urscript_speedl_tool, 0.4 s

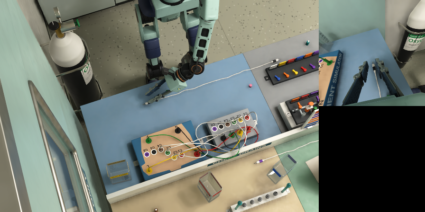R -84 1921 860, -73 64 -24, -32 0 95, 28. Base. Camera 2838, -2 92 39, 100 2 0

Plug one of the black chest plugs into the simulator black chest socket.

speedl(in_tool([-0.016, 0.000, 0.013, 0.00, 0.00, 0.00]), a=5)
rq_move(222)
set_base([0.000, 0.000, 0.000])
